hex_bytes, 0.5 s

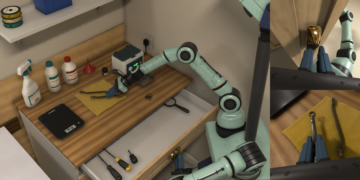R -154 1156 1257, -76 64 -9, -12 0 99, 10. L 231 1311 937, 0 -48 88, 43 -79 -44, 15. Camera 1329, 0 67 75, 100 0 0

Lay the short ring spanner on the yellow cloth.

77783B8D07F57F4819FF3800800800800800800FFA
